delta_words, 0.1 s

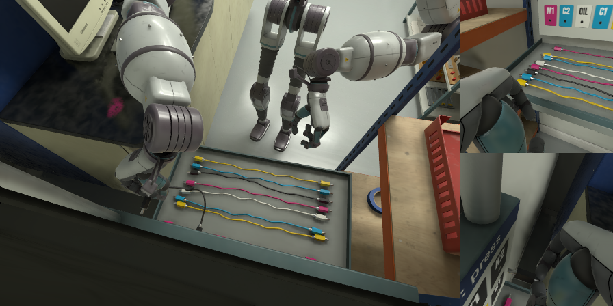R -236 534 170, 1 96 -27, -96 9 28, 0, tips 25 45 133, 28 68 134, 9 56 79. L 189 696 412, -41 89 -21, -45 1 89, 17, tips 24 -32 133, 25 -84 135, 9 -55 93. Base. Camera 1539, -7 88 46, 100 7 0

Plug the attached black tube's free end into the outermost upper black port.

R left 1 down 3 near 2 tipaway 0t501512494i501492495m500500500 L right 0t500500500i500500500m500500500 B500500500
